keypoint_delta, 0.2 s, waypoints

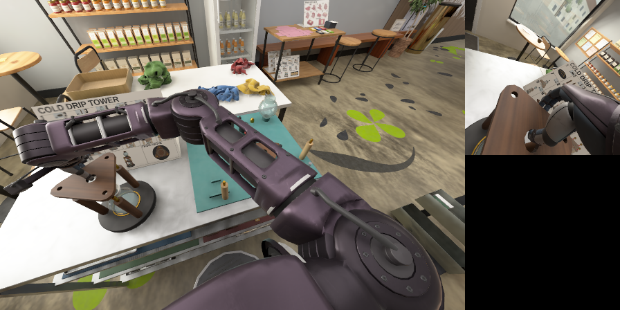R -416 372 232, -4 100 3, -82 -5 57, 40, tips 12 14 104, 20 66 105, 5 66 105, -9 35 47, -18 35 43. Base. Head -28 52. Camera 1396, 0 78 62, 100 0 0

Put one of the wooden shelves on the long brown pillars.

R500517501489498507514500490t501515497i499492499m500493499r500500500l500500500 B500500500
